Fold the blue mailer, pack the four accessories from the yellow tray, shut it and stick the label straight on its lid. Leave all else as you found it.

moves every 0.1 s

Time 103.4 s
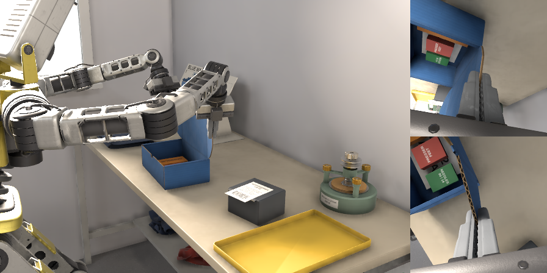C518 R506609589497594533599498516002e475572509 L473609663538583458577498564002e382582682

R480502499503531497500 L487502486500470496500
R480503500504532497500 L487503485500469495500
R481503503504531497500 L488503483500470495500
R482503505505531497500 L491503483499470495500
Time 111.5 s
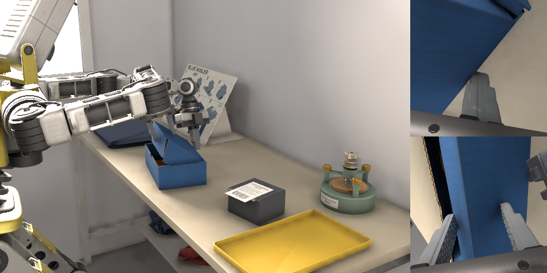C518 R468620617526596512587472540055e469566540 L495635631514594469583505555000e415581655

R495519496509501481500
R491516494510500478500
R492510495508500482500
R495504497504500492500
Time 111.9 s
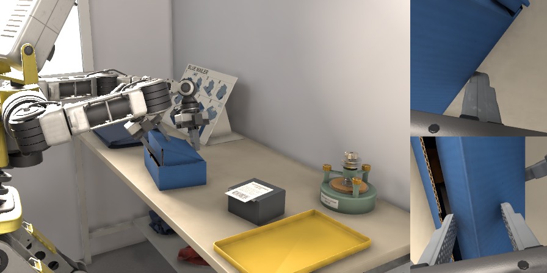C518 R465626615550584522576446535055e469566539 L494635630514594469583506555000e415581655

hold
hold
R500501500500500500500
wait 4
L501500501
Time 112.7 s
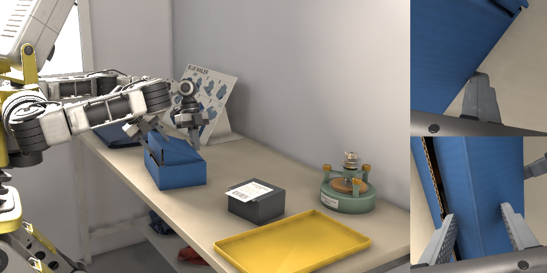C518 R465626615553581524574442533055e469566539 L494635631514594469583506555000e415581655

hold
hold
L500501500
hold
R499502499499500502509
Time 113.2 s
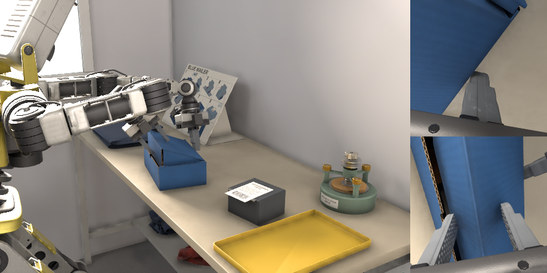C518 R465626615553581524574442533055e469566539 L494636631514594469583506555000e415582655

R494506497496500509500
R489511495492500517500
R489514495490499521500
R493514497491499521500
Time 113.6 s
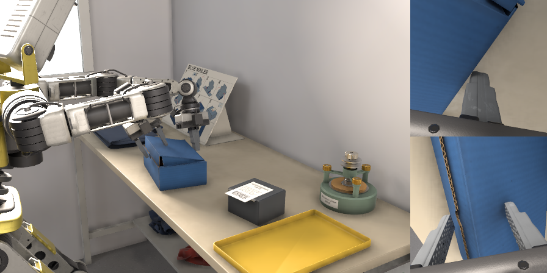C518 R461630613535592515584462538064e469569538 L494636631514594469583506555000e415582655

R496514498493500516500
R498514499496500510500
R499509499498500504500
hold
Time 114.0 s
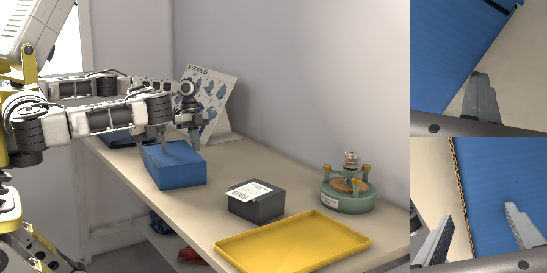C518 R460634613519598509589479541064e470573539 L494636631514594469583506555000e415582655

hold
R495480497500504500500e498485501 L502479503500503500500
R494460494500507500468 L502459508500505500540
R509456488501504498500 L495454515502502501540
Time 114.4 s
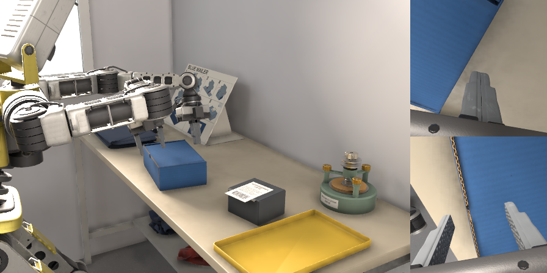C518 R459626611520598508591478536062e469568538 L495627633513594468585506552013e416577654

R529468482502500496500 L485464522503497503538
R542477480503498495500 L475476529505492504500
R546482479503497495500 L467485533506488505500e470485532
R547485479503496495500 L463489535506486505500e467486532
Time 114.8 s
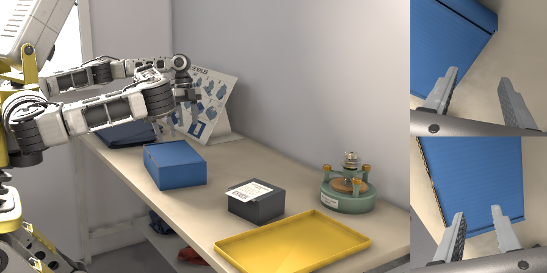C518 R474615603526596512588471537032e472563525 L485615644511597476579506561051e408570664

R548486478503496494500 L463490535506486505500e469487527
R547486477504496494500 L463490535507486506500
R546486474504496494500 L463490535507485506500
R544488470504496493500 L463490535507485506500
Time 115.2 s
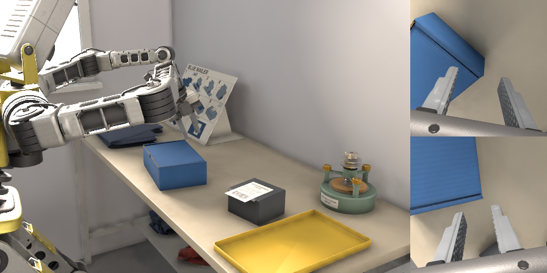C518 R495609593533592519583462540032e473564510 L469611659508599488563504578051e394565674

R540491467504495493500 L462490535506486506500
R536494463504495493500 L463489535506486505500
R533495459504495493500 L465490532506487505500
R529497456504495493500 L478494520504492504500e485494505
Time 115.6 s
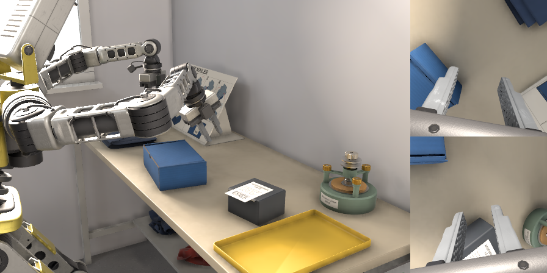C518 R511605577541587528575451544032e471567492 L453606674502600498545501589051e381564680

R525500454504495493500
R522504453504495493500
R520506452504495493500e477510456
R515512453504495493500
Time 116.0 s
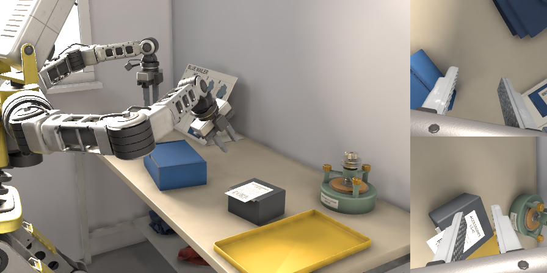C518 R521606556547580536566441546032e463572472 L451606676500600500543500590051e380562681

R510518454504495493500
R503527457504495493500
R497532461504496494500
R491537466503496495500
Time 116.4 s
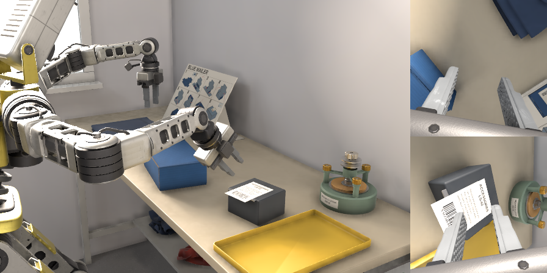C518 R522617538552573545556431546032e450578456 L451606676500600500543500590051e380562681

R489537471502497496500
R492523483501498497500
R497508495
hold
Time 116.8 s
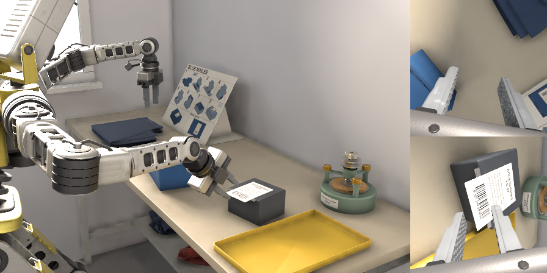C518 R519627530554569548551428547032e442580450 L451606676500600500543500590051e380562681

R500500500
R501501500
R506507504
R511514509501501501500
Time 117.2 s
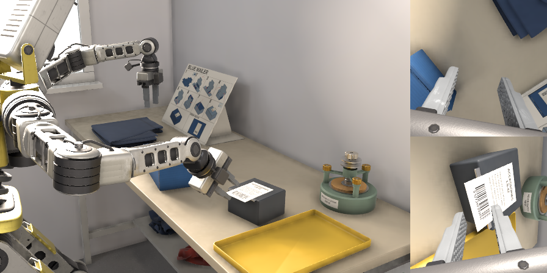C518 R520628530554569548551428547032e443580451 L451606676500600500543500590051e380562681

R513517511
R512515510
R508504506
R504492503
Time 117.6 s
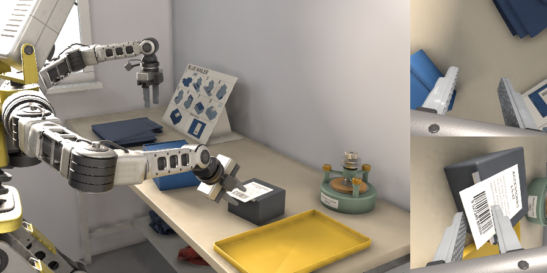C518 R525634534553570548553428546032e448582455 L452606676500600500543500590051e380562681

R503486502
R502487502
R502492501
hold
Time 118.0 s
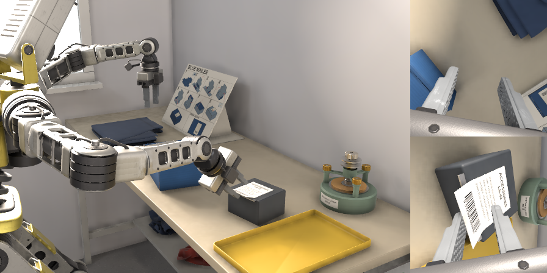C518 R526629535553570548552428546032e449581455 L451606676500600500543500590051e380562681

R500500500
R500500500500501500468
hold
hold
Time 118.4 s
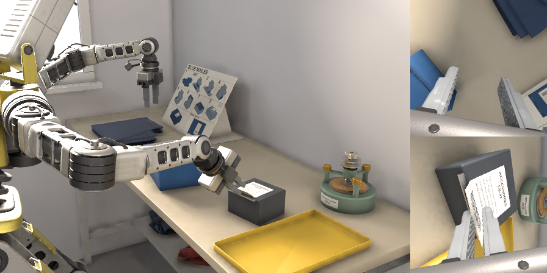C518 R526629535554570547553428545011e449581455 L451606676500600500543500590051e380562680

hold
R501499500
R500491500
R500482500
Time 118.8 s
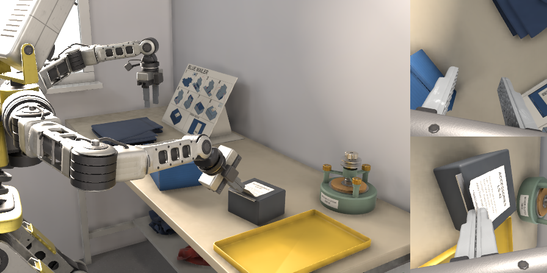C518 R526627535554570547553428545000e449581455 L451606676500600500543500590051e380562681

R499474499
R497468499
R496465499
R497462499
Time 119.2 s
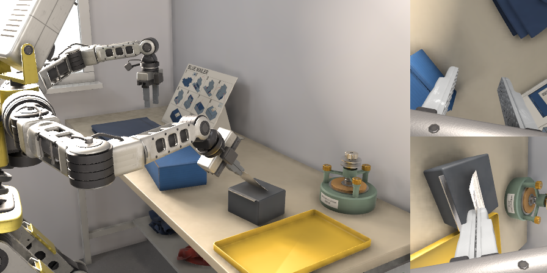C518 R525614535554570547553428545000e448579454 L451606676500600500543500590051e380562681

R497461499
R496464499e500491501
R497478500
hold
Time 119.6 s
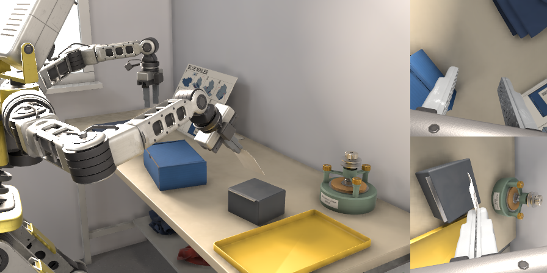C518 R523600534554570547553428545000e448576455 L451606676500600500543500590051e380562681

hold
R501500500
R502498503
R508488516500501500500
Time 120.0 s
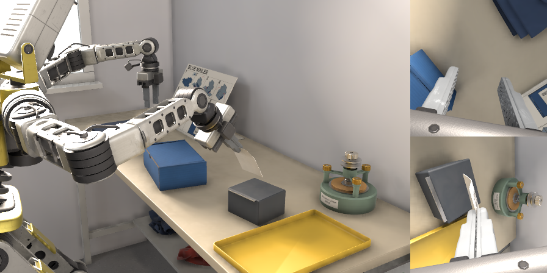C518 R524600535554570547553428545000e448576455 L451606676500600500543500590051e380562681

R514478531500503500500
R513476541500505500500
R507481545500505500500e527484535
R498488547500505500500e522484533
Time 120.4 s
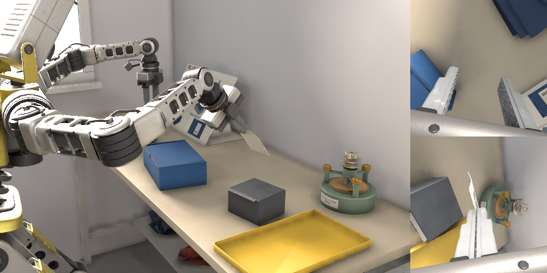C518 R529591551556570544556429542000e460571468 L451606676500600500543500590051e380562681

R491494548500506499500
R486500548500506499500
R484503547500505500500
R481505545500505500500
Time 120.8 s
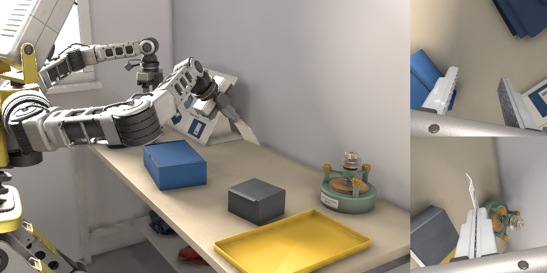C518 R523590572560570539559428538000e468566483 L451606676500600500543500590051e380562681

R478506544500506500500
R474508542500506500500
R471510539500505500500e507493538
R467512536500505500500e504492537
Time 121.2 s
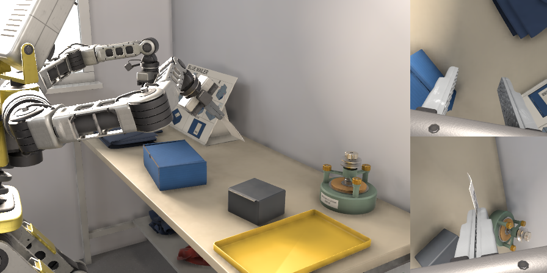C518 R513593590563570534562428533000e472563500 L451606676500600500543500590051e380562681

R464513533500505500500
R462514529500505500500
R460516525500505500500
R459517522500505500500
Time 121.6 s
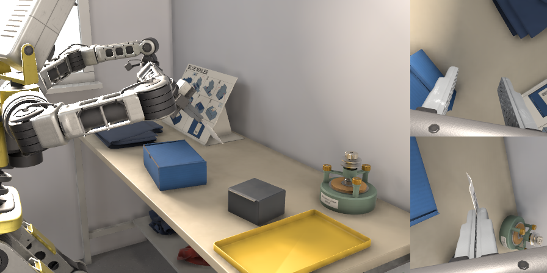C518 R496600603566570529564428528000e473562516 L451606676500600500543500590051e380563680

R458517521500505500500
R457518520500505500500
R460517518500505500500
R475511510
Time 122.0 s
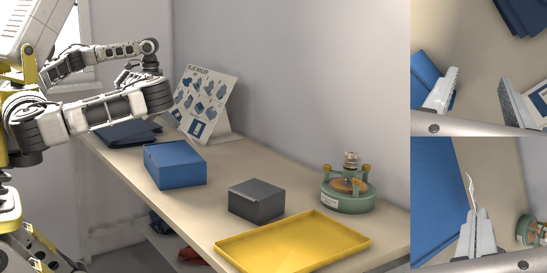C518 R480606610567570525565428524000e470563532 L451606676500600500543500590051e380563680

R491504503
L500500500
hold
R500502501
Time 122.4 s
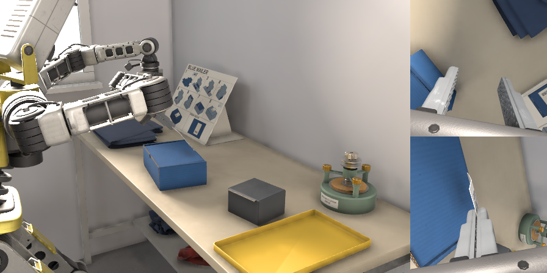C518 R476608612568570523566428523000e470564534 L451606676500600500543500590051e380563681

R498512499
R494523498
R489526497
R486525496
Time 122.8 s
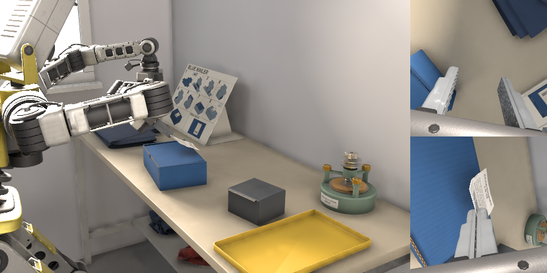C518 R473616611568570524566428523000e470568536 L451606676500600500543500590051e380563681

R488523495
R491522496
R494519498
R496516499
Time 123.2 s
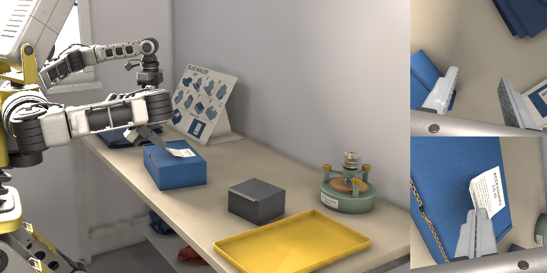C518 R469624610568570524566428523000e470573538 L451606676500600500543500590051e380563681

R498509500
R499503500
hold
hold
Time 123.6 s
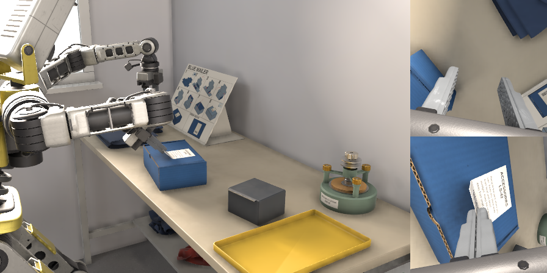C518 R468628610568570524566428523000e470574538 L451606676500600500543500590051e380563681

R500495500
R500491500
R500493500
R500498500500500500540
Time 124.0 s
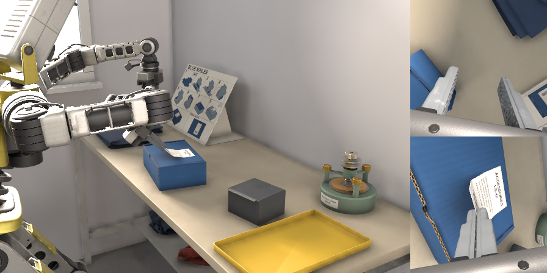C518 R469625610568570524566428523000e470573538 L451606676500600500543500590051e380563681

hold
hold
hold
R499500499500500501500
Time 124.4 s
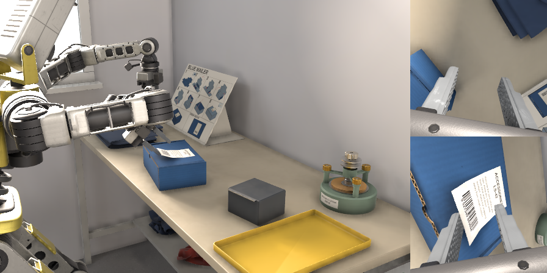C518 R469625610568570524566428523040e470573538 L451606676500600500543500590051e380563681

R495501498498500506500
R490502497496500511500
R488503496496500513500
R489503496496500512500
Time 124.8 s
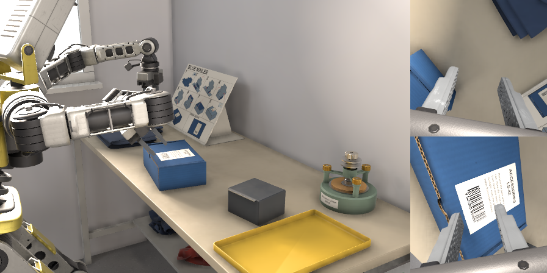C518 R464626608556580520576440526040e471573536 L451606676500600500543500590051e380563681

R494501498497500508500
R498500500
hold
hold
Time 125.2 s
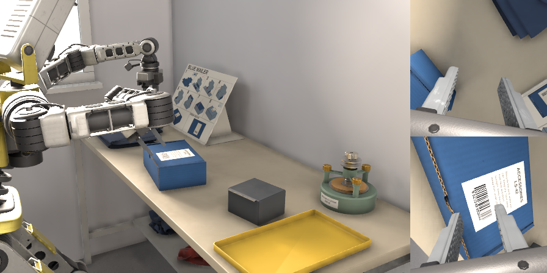C518 R463626608552583518579445527040e471574536 L451606676500600500543500590051e380563681

R503493501
R509488502
R520493506
R528503509
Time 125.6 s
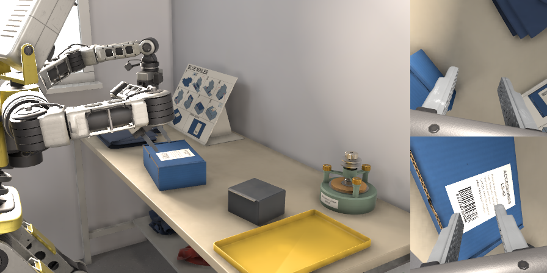C518 R469623610552583518579445527040e471572535 L451606676500600500543500590051e380563681

R522513508
R511518504
R503513501
R501503501
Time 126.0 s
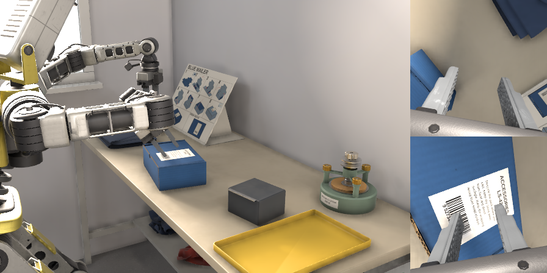C518 R474628611552583518579444527040e471575535 L451606676500600500543500590051e380563681

R503494501
R507487503
R517488506
R525496508
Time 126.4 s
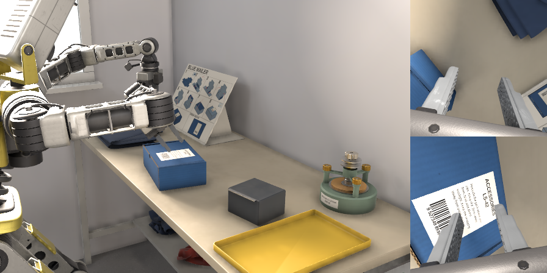C518 R479625613552583518579445527040e471573534 L451606676500600500543500590051e380563681

R519508506
R508515503
R502511501
R501503500
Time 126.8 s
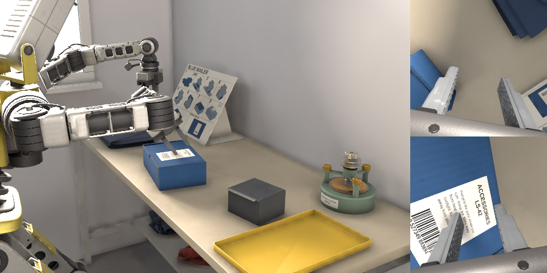C518 R483628615552583519579444527040e471575535 L451606676500600500543500590051e380563681

R503495501
R507488502
R517488506
R525496509
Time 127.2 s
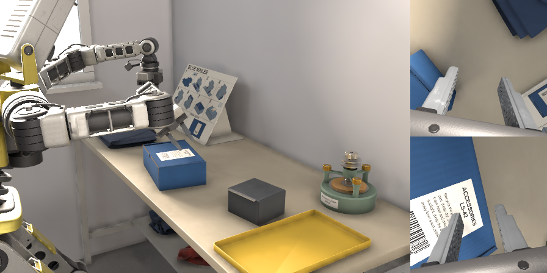C518 R488624616552583518579445527040e471574535 L451606676500600500543500590051e380563681

R519508507
R508515503
R502512500
R501503500
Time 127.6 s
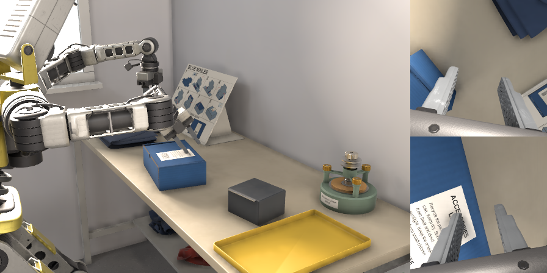C518 R492628618552583519579444527040e471576536 L451606676500600500543500590051e380563681

R501496500
R502489500
R502489500
hold
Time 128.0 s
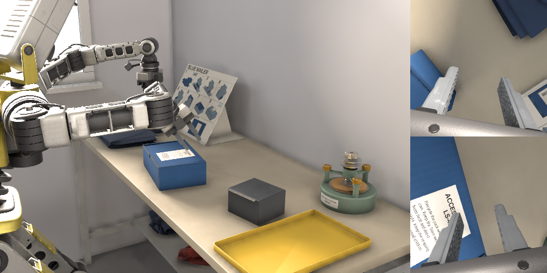C518 R492625618552583518579445527040e471575536 L451606676500600500543500590051e380563681

R500499500
hold
hold
hold
R494481494500500500520
